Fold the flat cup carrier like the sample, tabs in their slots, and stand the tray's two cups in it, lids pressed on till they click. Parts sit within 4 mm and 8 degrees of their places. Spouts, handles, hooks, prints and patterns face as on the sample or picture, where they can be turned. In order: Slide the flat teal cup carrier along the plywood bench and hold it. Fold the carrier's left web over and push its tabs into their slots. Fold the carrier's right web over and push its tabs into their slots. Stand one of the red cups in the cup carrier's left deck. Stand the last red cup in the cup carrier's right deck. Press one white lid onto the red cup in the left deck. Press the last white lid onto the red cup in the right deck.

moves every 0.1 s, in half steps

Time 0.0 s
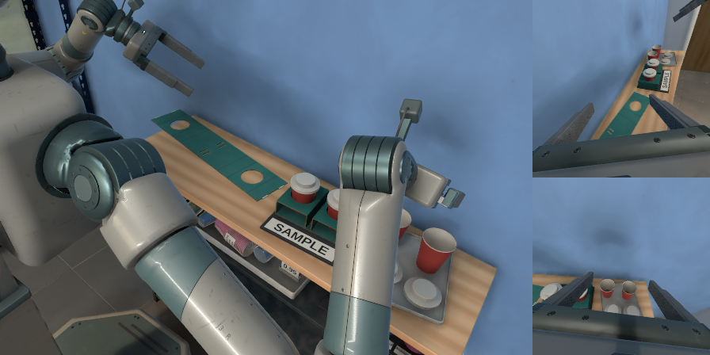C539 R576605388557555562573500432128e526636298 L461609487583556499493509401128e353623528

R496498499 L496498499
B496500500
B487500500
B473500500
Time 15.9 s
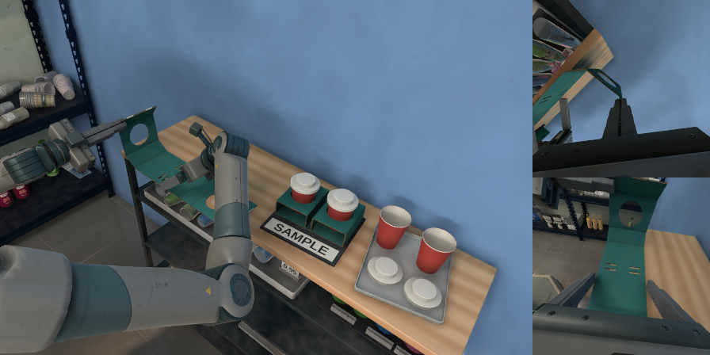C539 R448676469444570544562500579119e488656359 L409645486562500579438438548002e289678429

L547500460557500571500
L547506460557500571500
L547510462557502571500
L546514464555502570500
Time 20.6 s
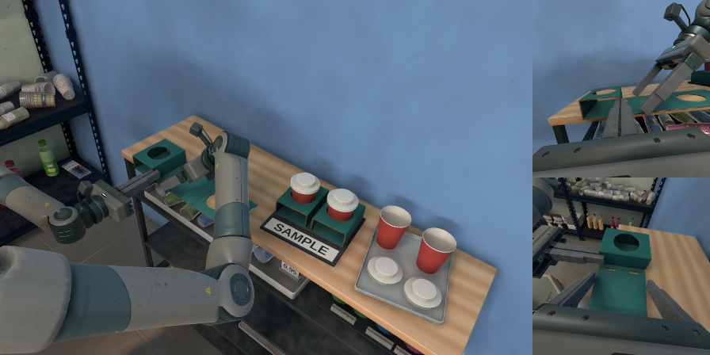C539 R449676469443570544561500579119e488656359 L433672467561499579579497439002e316666451

hold
L501504496
R498500499500500500510 L500506500498502499508
L498508499
hold
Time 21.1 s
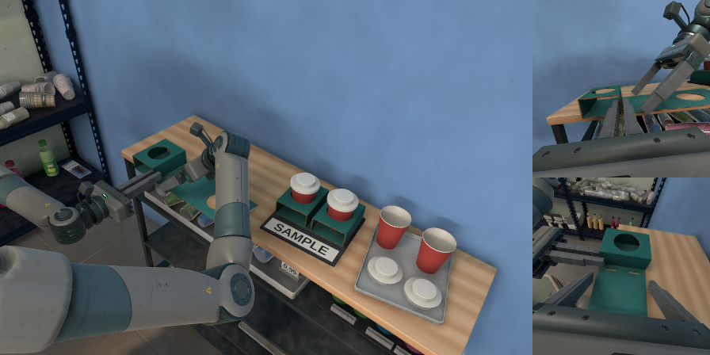C539 R449676469443570544561500579128e488656359 L433673467562499579579497438010e316666451

hold
R498498499
R498494499 L496498494
R498490499 L491498490
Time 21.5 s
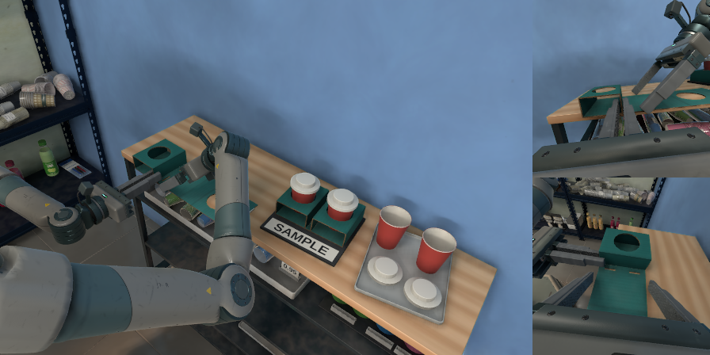C539 R449676469443570544561500579128e488656359 L433673467562500578578496438010e315666451

R500478494499502504500 L481498478e492502499
R500464483496506511491 L472496468499500502503e486502497
R504450461489514524500 L464492460499502504500e477498500
R506442438481522540486 L461482462495506507509
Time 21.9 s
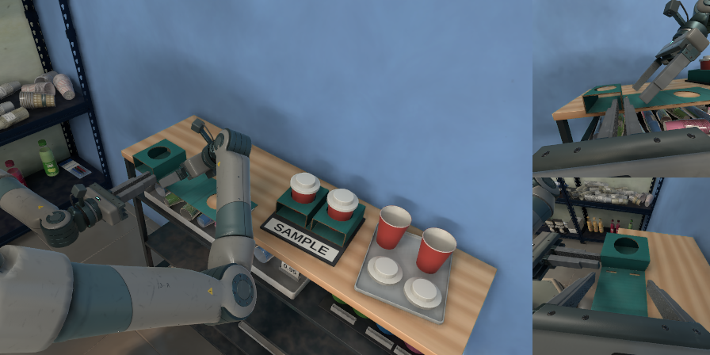C539 R449672467441568544563504577119e489655358 L429673463562500578578497438013e313666451

R511438414470534555500 L464466471490514515500
R513440398461542569491 L470450482483522521514
R517448393452548576500 L479430498475532531500
R518456398449550579491e504546394 L488420510473540537512
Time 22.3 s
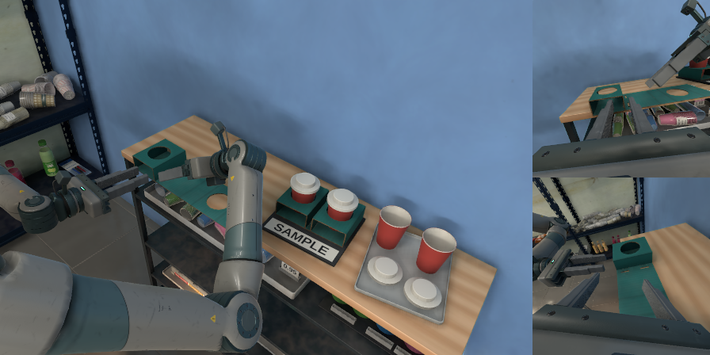C539 R451663454431556546571539559100e493660345 L424667460569513572572499431036e306659456

R518466406446550580500 L496422522472544541500
R518476413443550581492 L502434529474546541510
R519484422442550580500 L511454543477546538500
R521490429441548582493 L520474555480548535509
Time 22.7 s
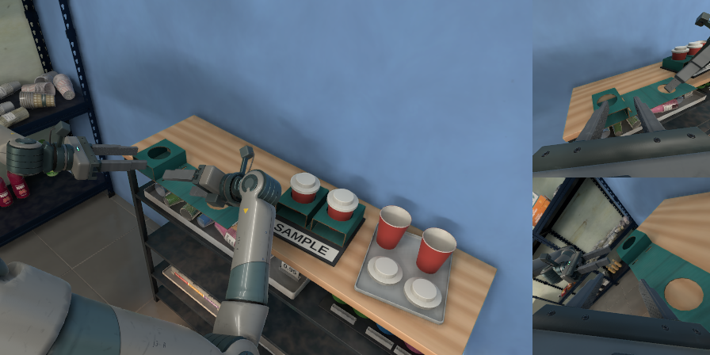C539 R454659440424539552556579523083e492666328 L425657465578537551554502416058e298633471

R520494437442546585500 L528490566483548534500
R519500443442544585493e467536402 L532498574483546532507
R518504451443542587500 L532500574487544529500
R521508457445542588494 L529500569488540525503
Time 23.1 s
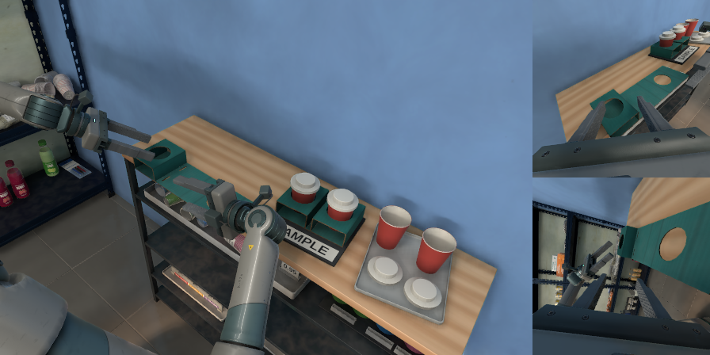C539 R457658431424522562516597484069e488672311 L430657475579555527530503405074e294610478

R521510463447540589500 L524500556490532520500
R520512465448538592494 L517496545492524514500
R518512470450536592500 L511496528
R519514473453536596494e444528423 L504496517498508506500
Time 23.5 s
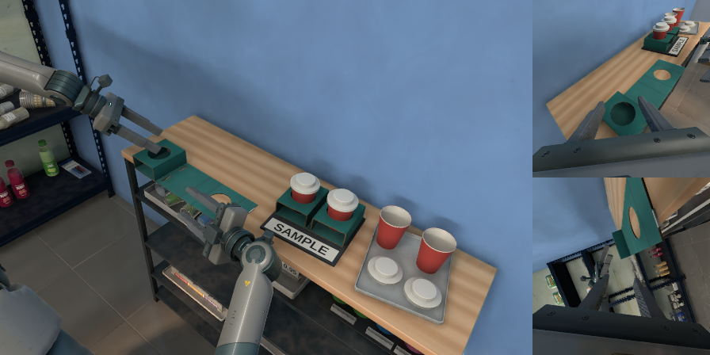C539 R461660425432507573465584459057e482676297 L433656484577563512515500401077e298595480

R519514477455534596500e440528428 Le514476503
R520516480459534598495
R521518484463534597500
R520520486467534599495
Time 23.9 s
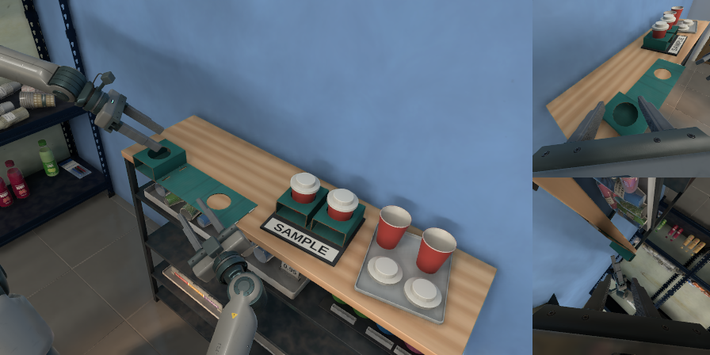C539 R464663422447494585422543454046e472680286 L433656485576564511514500401077e299592481

R521520489470536600500
R523520490474536601495
R523520491480538604500
R524522492484538605495e419520459
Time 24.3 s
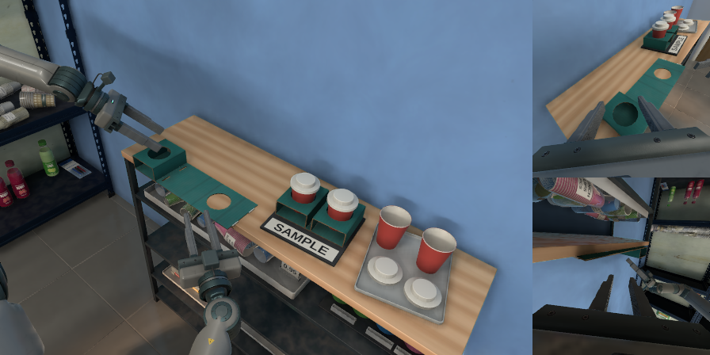C539 R467666421471485594406489469036e462682276 L433656485576564511514500401077e299592481

R522524493488540605500
R524524494492542604495
R524524494498546602500
R524526494502548601496
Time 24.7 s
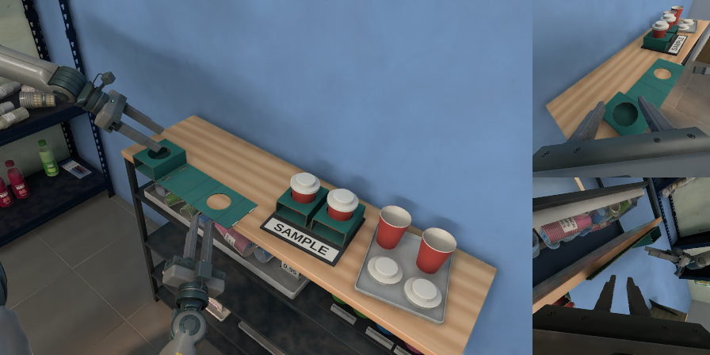C539 R471670420502483598422438490026e450685271 L433656485576564511514500401077e300592481

R524528494507552599500
R522528493512554597496
R519528494515556591500e322542567
R517526494516554583500e321534584
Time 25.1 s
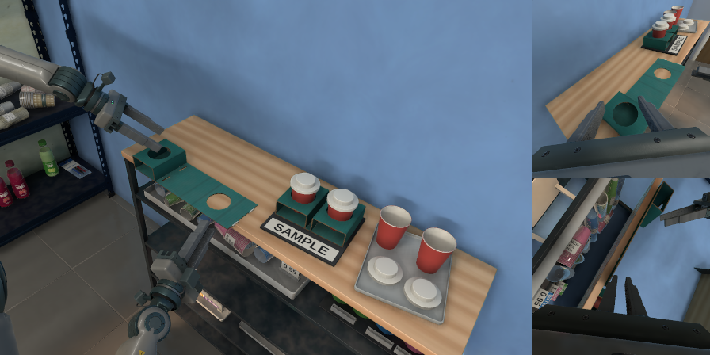C539 R475674420537488592464407503018e428692276 L433657485576564511514500401077e300592481

R515522495515548568500e342522583
R511518494512538552500e368510576 L501498498
R508512495509526533500
R506506496506516519500
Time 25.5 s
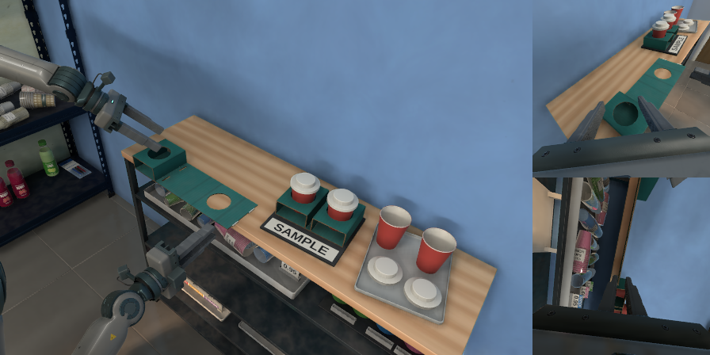C539 R477677419559498581496400501018e406694287 L433656485576564511514500401077e300592481

hold
R501500498500504504500
hold
hold
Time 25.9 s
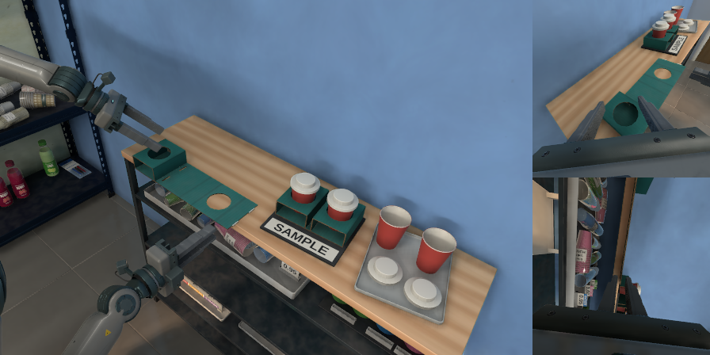C539 R477678419562500579500400500018e402694290 L433657485576564511514500401077e300592481

hold
hold
R507498505 L501512498
R513498511 L501526496
R524498522 L503542497
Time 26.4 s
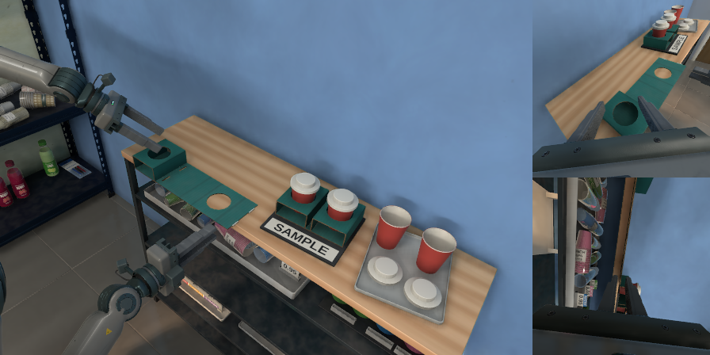C539 R478678420562500579500400500018e403694291 L433658485576564511514500401077e300593481

R529500530500498500500 L503548497
R530500533 L501544498
R528500532500498500496 L501532498
R523498524500500500500 L499518497
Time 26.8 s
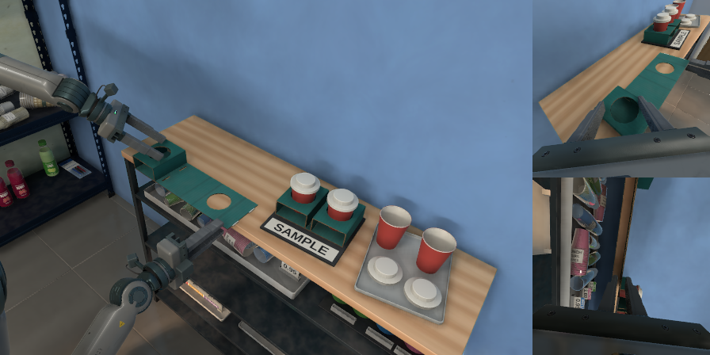C539 R482678425561500579500400500014e408696295 L434664485576564511514500401077e301597481

R517500517500500500496
hold
hold
hold
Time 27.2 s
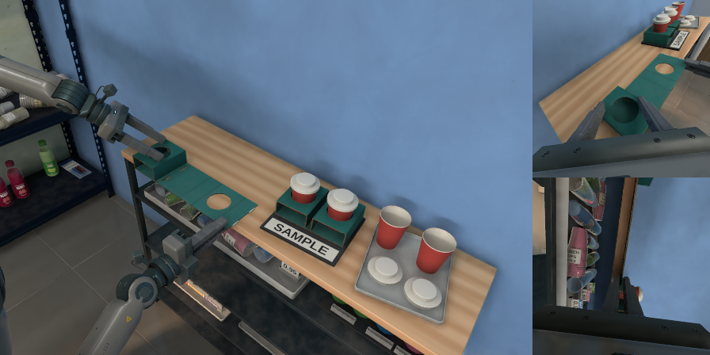C539 R484678427561500579500400500010e410696298 L434664485577563511514500401077e300598480

R500498500500500500497
R500498500
R500498500500500500497
hold
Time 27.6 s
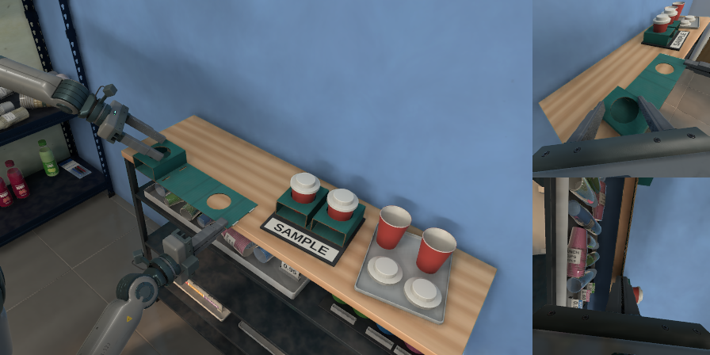C539 R484678427561500579500400500002e411696298 L434664485577563511514500401077e300598480

hold
hold
hold
R500498500500500500506
R502500501
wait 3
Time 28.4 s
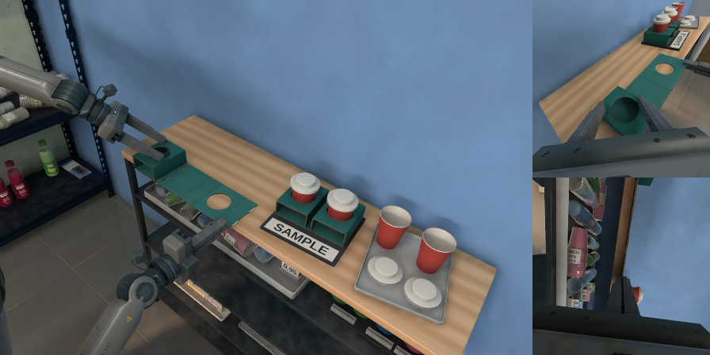C539 R484678428561500579500400500002e411696298 L434664485577563511514500401077e300598480

hold
R500492500494500493500e515502499
R499482502487500484500e531502497
R497466503476500467500e559502492
R494450504464500454500e582500493
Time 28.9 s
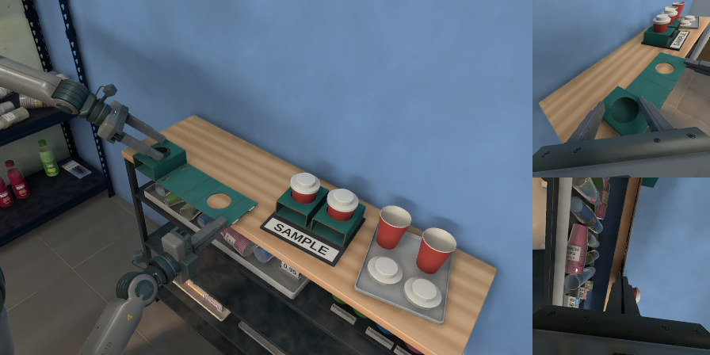C539 R484676428561500579493400506002e414697297 L434664485577563511514500401077e300598480

R491440507454500442500e601498498
R487434512448500433500e609494505
R484434515447500431500e612492515
R478434517445500430500
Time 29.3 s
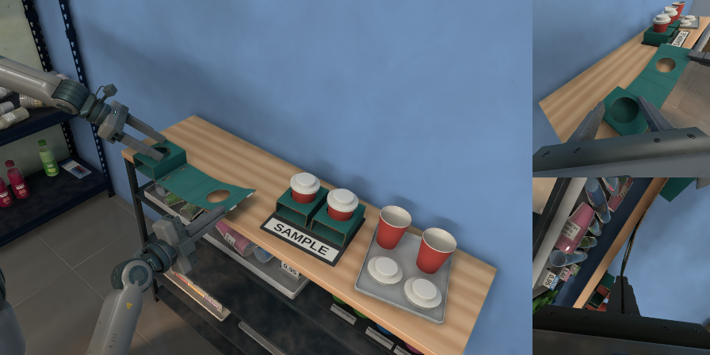C539 R482667429562500579462412530002e430696297 L434664485577563511514500401077e300598480

R474436522445500430500
R469438525444500427500
R466442528444500427500e583484553
R463446529444500427500e578482560
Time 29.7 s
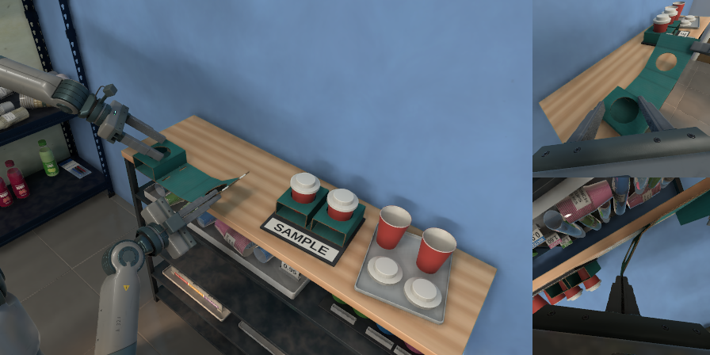C539 R478657432562500579435444551002e444694303 L434664485577563511514500401077e300598480

R461450530444500427500e571482566
R460456532446500428500e559482570
R457460533445500430500e551482575
R457464535445500430500
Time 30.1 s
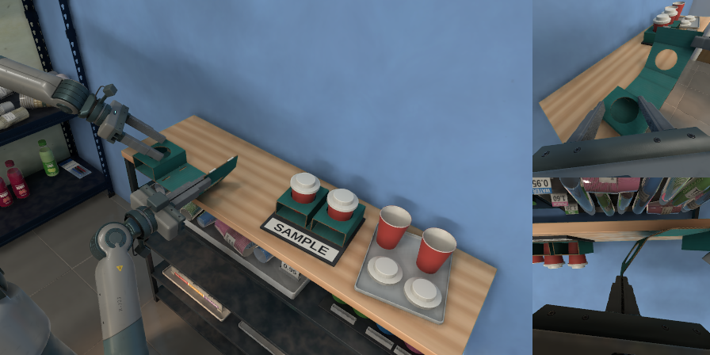C539 R472650437562500579422489561002e453692314 L434664485577563511514501401077e300598480

R454468536443500429500
R452474537444498427500
R451480539443498429500e531478576
R451486539443498429500e529476575
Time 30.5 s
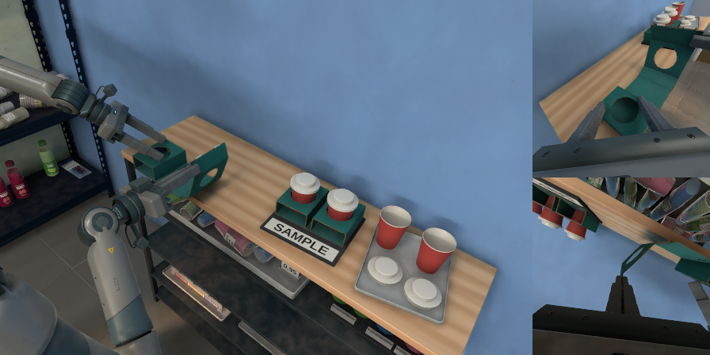C539 R464646443562500579427536557002e458689325 L434664485577563511514501401077e300598480

R451490539445500430500e525474574
R451496539445500430500e520474572
R451502539445500430500e517474568
R453506538443498429500e516474564
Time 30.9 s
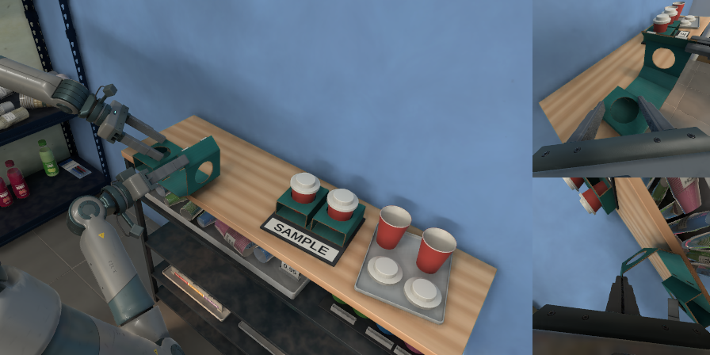C539 R457645449562500579448575541002e461685337 L434664485577563511514500401077e300598480

R454512536443498429500e515474561
R457516535443498429500e514474559
R457520535443498429500e513474556
R460524532445498430500e512474552
